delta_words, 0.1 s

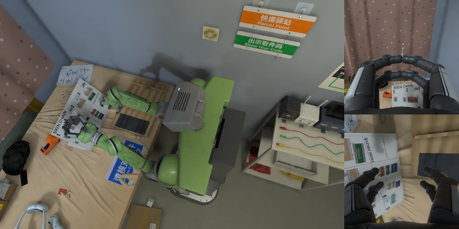R -502 1235 653, -42 89 15, 84 45 -30, 96, tips 18 -57 147, 18 55 147, -18 53 147, -18 -52 147. L -562 879 388, -89 -19 42, 43 0 90, 0, tips 18 7 130, 18 -6 131, -18 -6 129, -18 6 130. Base. Camera 1416, -6 90 43, 100 7 0

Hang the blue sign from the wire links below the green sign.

R down 1 away 2 close 7t500504500i500496500m500495500r500505500 L away 2 open 1t500495497i500507496m500506497r500494497 B497505500
